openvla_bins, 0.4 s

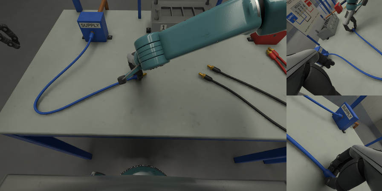R -20 -79 519, 8 48 87, -40 -79 47, 11, tips 15 33 124, 23 59 125, 7 58 125. L -413 -118 368, 0 51 86, -78 54 -32, 96, tips 15 12 123, 21 -104 125, 4 -107 125. Base. Head 1 59. Camera 419, 0 -52 -86

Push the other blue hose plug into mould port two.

128 121 116 129 124 124 0 128 128 128 128 128 128 128 127 127 128 128 128 128 128 128 255 128 128 128 128 128 128 128 128 128 128 128 128 128 128
